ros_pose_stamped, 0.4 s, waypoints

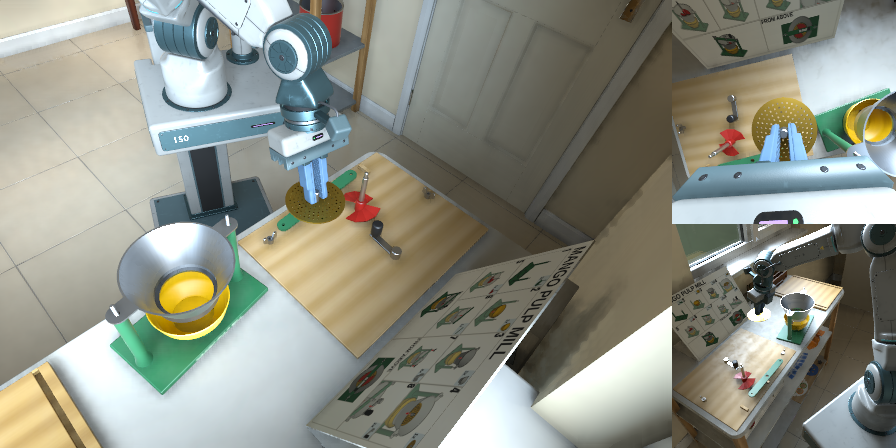R 593 99 228, 25 7 -97, 25 -97 0, 11. Base. Camera 1032 -101 724, -57 32 -76, 39 92 9
pose: {position: {x: 0.5926, y: 0.0988, z: 0.2278}, orientation: {x: -0.983, y: -0.127, z: -0.129, w: 0.019}}
gripper: {position: 0.0110}
base: {forward: 0.0000, left: 0.0000, turn_left: 0.000}

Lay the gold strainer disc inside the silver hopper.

pose: {position: {x: 0.6400, y: -0.0372, z: 0.2562}, orientation: {x: -0.989, y: -0.071, z: -0.130, w: 0.007}}
gripper: {position: 0.0000}
